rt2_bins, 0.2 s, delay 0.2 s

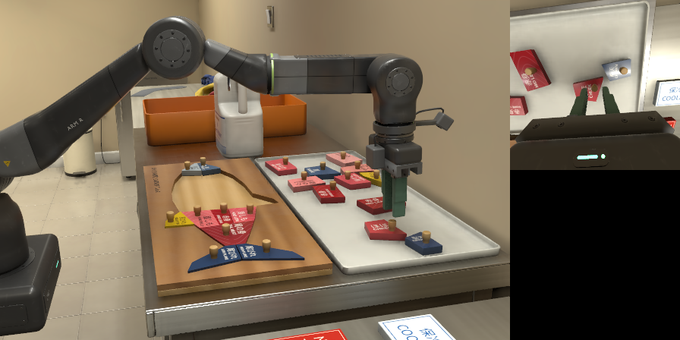R 788 -193 65, 5 0 -100, 1 -100 0, 27. Base. Camera 372 -1033 417, 19 94 -30, 98 -20 -2

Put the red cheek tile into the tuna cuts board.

0 128 128 116 128 128 128 191 128 128 128
